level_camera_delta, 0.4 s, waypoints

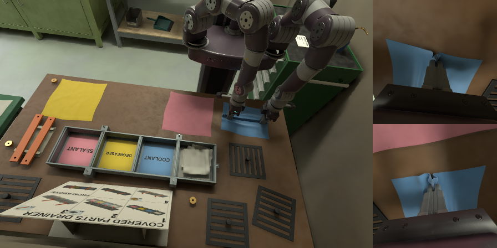R 294 799 557, 1 100 0, 14 0 99, 3. L 469 799 534, 0 100 0, -14 0 -99, 3. Base. Camera 812, 7 85 53, 100 -8 0

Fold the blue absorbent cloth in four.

R500496500499500500499 L500496500501500500499 B500501500
